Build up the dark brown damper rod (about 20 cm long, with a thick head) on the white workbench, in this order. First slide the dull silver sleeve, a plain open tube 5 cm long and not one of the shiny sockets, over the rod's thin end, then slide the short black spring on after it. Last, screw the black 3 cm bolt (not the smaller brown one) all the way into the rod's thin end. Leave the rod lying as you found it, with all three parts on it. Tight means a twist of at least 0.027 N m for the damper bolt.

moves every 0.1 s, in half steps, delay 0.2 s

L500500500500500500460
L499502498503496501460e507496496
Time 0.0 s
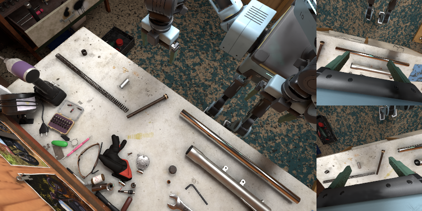C568 R505638358500600500578500438110e537597427 L590633303500600499579500439110e640614257

L497504497509488503460e521490487
L491508492519474507460e536492474
L487512487530458509470e540510462
L486516483541450510500
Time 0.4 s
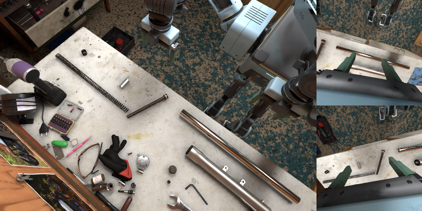C568 R505638358500600500578500438110e537597427 L589634302498600504583504444069e642613256

L484518482546446506500
L483516480549446503500
L483514480550446499500
L484514482553448494500
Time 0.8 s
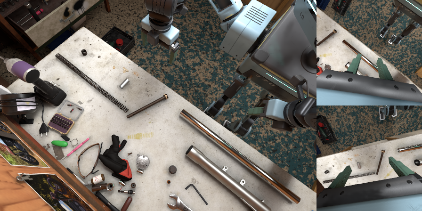C568 R505638358500600500578500438110e537597427 L586638299485594531596521484046e651619246

L484514482554450491500
L483516478555448489500
L483516478554444485500e552556473
L483520478555438482500e555548476
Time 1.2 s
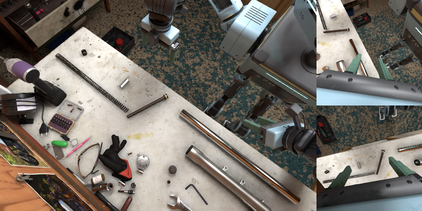C568 R505638358500600500578500438110e537597427 L582641294470576558594513531046e660633238

L483522478558432477500e563544480
L482524476564432475500e564544484
L482522476568436476500
L484528476572442475500
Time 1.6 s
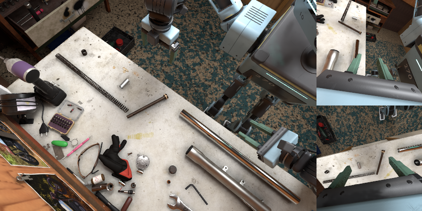C568 R505638358500600500578500438110e537597427 L578645289449554566568478570046e672644233

L482522476574446476500
L483524474581452478500
L485522473584458481500
L485522473585464483500
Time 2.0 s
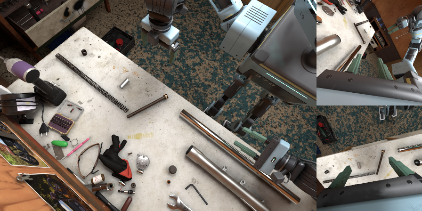C568 R505638358500600500578500438110e537597427 L574651284427529563528429565046e685654231

L486520475581470484500
L489516480568480489500
L493510485547488495500
L498506492525494498500
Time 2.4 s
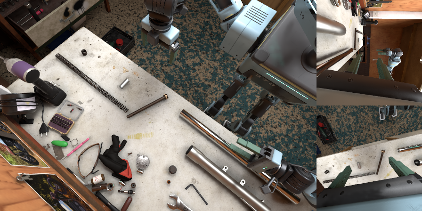C568 R505638358500600500578500438110e537597427 L571656279414502551506401514046e692665232

L499502496508498499500
hold
hold
hold
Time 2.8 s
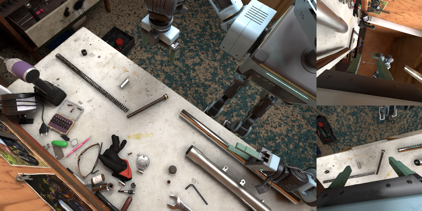C568 R505638358500600500578500438110e537597427 L571657277412495548504400497046e693672234

hold
R497502497
R492502496499498503500
R487504494497496505500
R484506490496496508500
R479508486495496510500
